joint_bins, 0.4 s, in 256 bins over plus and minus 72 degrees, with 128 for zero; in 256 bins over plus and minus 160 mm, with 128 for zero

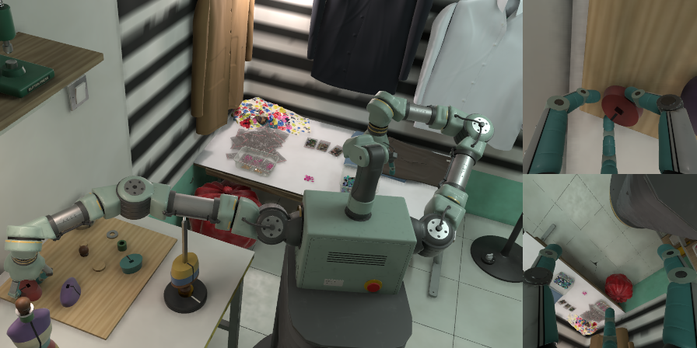R joints 116 29 -86 114 -101 117 138, 380 -95 169, 0 0 -100, 0 100 0, 142, tips 0 -82 147, 71 41 147, -71 41 147. L joints 146 80 45 50 -51 -103 8, -67 866 38, 22 26 -94, 37 -91 -17, 44, tips 0 33 146, 21 -12 144, -27 -18 146. Torso joints 172. Base. Camera -988 294 1191, 79 -3 -62, 3 -100 8

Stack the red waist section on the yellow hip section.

128 128 128 128 128 128 128 255 128 128 128 128 128 128 128 128 128 132 123 120 131 130 121 135 52 128 128 128 128 128 128 128 129 127 128 128 128 128
